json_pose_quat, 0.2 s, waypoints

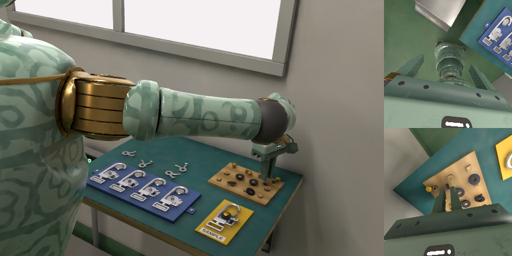R 502 -547 46, 0 0 -100, -77 64 0, 13. L 318 99 199, 0 0 -100, 1 -100 0, 110. Camera -477 -493 629, 89 16 -42, 21 -98 6
{"right": {"position": [0.502, -0.547, 0.046], "rotation": [0.000, 0.422, -0.907, -0.002], "gripper": 0.013}, "left": {"position": [0.318, 0.099, 0.199], "rotation": [0.000, -1.000, -0.003, 0.001], "gripper": 0.110}}

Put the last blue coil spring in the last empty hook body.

{"right": {"position": [0.502, -0.547, 0.038], "rotation": [-0.001, 0.420, -0.907, -0.001]}, "left": {"position": [0.319, 0.099, 0.199]}}
